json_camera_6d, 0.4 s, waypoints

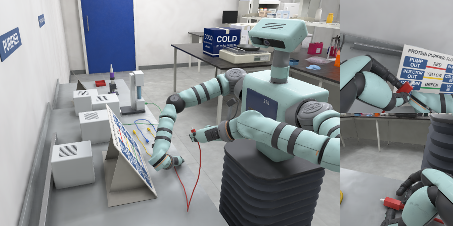R 15 245 1289, -19 41 89, 96 -9 25, 16, tips 14 19 91, 14 59 91, 5 36 62. L 84 70 885, -27 9 96, 90 -34 29, 2, tips 14 -29 104, 13 -50 105, 6 -38 54. Base. Camera 1582, 1 -92 -39
{"right": {"position": [0.015, 0.245, 1.289], "rotation": [-0.184, -0.908, 0.377, 0.965, -0.093, 0.246], "gripper": 0.016, "thumb": [0.014, 0.019, 0.091], "index": [0.014, 0.059, 0.091], "middle": [0.005, 0.036, 0.062]}, "left": {"position": [0.084, 0.070, 0.885], "rotation": [-0.347, -0.938, -0.013, 0.897, -0.336, 0.286], "gripper": 0.002, "thumb": [0.014, -0.029, 0.104], "index": [0.013, -0.050, 0.105], "middle": [0.006, -0.038, 0.054]}, "base": [0.000, 0.000, 0.000]}

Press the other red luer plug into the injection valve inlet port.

{"right": {"position": [0.013, 0.249, 1.293], "rotation": [-0.184, -0.907, 0.378, 0.964, -0.092, 0.248], "gripper": 0.016, "thumb": [0.014, 0.019, 0.091], "index": [0.014, 0.059, 0.092], "middle": [0.005, 0.036, 0.062]}, "left": {"position": [0.084, 0.070, 0.885], "rotation": [-0.347, -0.938, -0.013, 0.897, -0.336, 0.285], "gripper": 0.000, "thumb": [0.014, -0.036, 0.102], "index": [0.014, -0.043, 0.103], "middle": [0.006, -0.038, 0.054]}, "base": [0.000, 0.000, 0.000]}
